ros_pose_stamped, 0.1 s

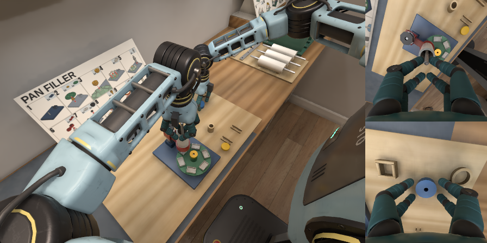R 529 -182 31, 0 0 -100, 13 -99 0, 45, tips 18 -31 131, 19 31 131, -19 31 131, -19 -31 131. L 409 64 193, 3 0 -100, -87 -50 -3, 9, tips 19 13 131, 19 -12 131, -19 -9 130, -19 8 130. Base. Camera 204 262 608, 43 -43 -79, -74 -67 -3
right_pose: {position: {x: 0.5290, y: -0.1818, z: 0.0314}, orientation: {x: -0.998, y: -0.066, z: 0.001, w: 0.002}}
right_gripper: {position: 0.0455}
right_thumb: {thumb_x: 0.0183, thumb_y: -0.0306, thumb_z: 0.1306}
right_index: {index_x: 0.0186, index_y: 0.0310, index_z: 0.1308}
right_middle: {middle_x: -0.0186, middle_y: 0.0310, middle_z: 0.1309}
right_ring: {ring_x: -0.0186, ring_y: -0.0310, ring_z: 0.1313}
left_pose: {position: {x: 0.4095, y: 0.0643, z: 0.1929}, orientation: {x: -0.866, y: 0.501, z: -0.014, w: 0.007}}
left_gripper: {position: 0.0086}
left_thumb: {thumb_x: 0.0186, thumb_y: 0.0129, thumb_z: 0.1307}
left_index: {index_x: 0.0186, index_y: -0.0119, index_z: 0.1313}
left_middle: {middle_x: -0.0186, middle_y: -0.0087, middle_z: 0.1302}
left_ring: {ring_x: -0.0186, ring_y: 0.0083, ring_z: 0.1303}
base: {forward: 0.0000, left: 0.0000, turn_left: 0.000}

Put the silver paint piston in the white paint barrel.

right_pose: {position: {x: 0.5288, y: -0.1824, z: 0.0253}, orientation: {x: -0.998, y: -0.066, z: -0.001, w: 0.002}}
right_gripper: {position: 0.0366}
right_thumb: {thumb_x: 0.0183, thumb_y: -0.0266, thumb_z: 0.1306}
right_index: {index_x: 0.0186, index_y: 0.0260, index_z: 0.1308}
right_middle: {middle_x: -0.0186, middle_y: 0.0260, middle_z: 0.1309}
right_ring: {ring_x: -0.0186, ring_y: -0.0260, ring_z: 0.1303}
left_pose: {position: {x: 0.4092, y: 0.0638, z: 0.2064}, orientation: {x: -0.866, y: 0.501, z: -0.014, w: 0.007}}
left_gripper: {position: 0.0196}
left_thumb: {thumb_x: 0.0186, thumb_y: 0.0199, thumb_z: 0.1307}
left_index: {index_x: 0.0186, index_y: -0.0199, index_z: 0.1303}
left_middle: {middle_x: -0.0186, middle_y: -0.0187, middle_z: 0.1302}
left_ring: {ring_x: -0.0186, ring_y: 0.0183, ring_z: 0.1303}
base: {forward: 0.0000, left: -0.0001, turn_left: 0.000}
